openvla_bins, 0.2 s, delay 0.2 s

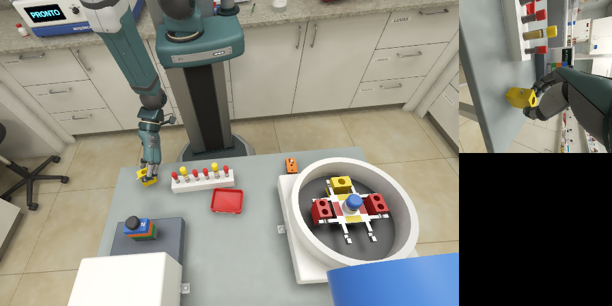R -274 60 745, -50 69 52, 40 72 -57, 34, tips 15 23 124, 24 71 125, 7 72 125. Base. Camera 669, -8 -59 -80

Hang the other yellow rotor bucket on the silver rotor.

128 128 128 128 128 128 56 128 130 128 128 125 128 128 126 128 128 128 128
